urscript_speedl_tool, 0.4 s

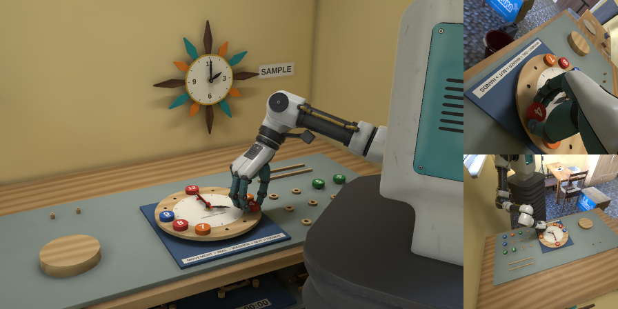R 46 528 1027, 1 100 0, -80 1 -59, 27, tips 15 26 124, 23 68 125, 6 68 125, -10 43 56, -22 41 51. Base. Camera 590, 0 37 93, 100 0 0

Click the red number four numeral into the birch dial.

speedl(in_tool([0.000, -0.001, 0.012, 0.00, 0.00, 0.00]), a=5)
rq_move(223)
set_thumb([0.000, 0.000, 0.000])
set_index([0.000, 0.000, 0.000])
set_middle([0.000, 0.000, 0.000])
set_ring([0.000, 0.000, 0.000])
set_little([0.000, 0.000, 0.000])
set_base([0.000, 0.000, 0.000])
